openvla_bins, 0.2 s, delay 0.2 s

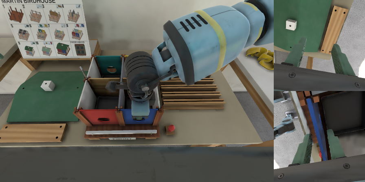R 8 77 428, -1 57 82, -2 -82 57, 30. L -413 -82 322, -1 57 82, 2 82 -57, 50. Base. Head 0 56. Camera 1315, 0 -57 -82

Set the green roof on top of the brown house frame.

129 108 99 128 128 128 70 117 126 162 128 128 128 116 128 128 128 128 128
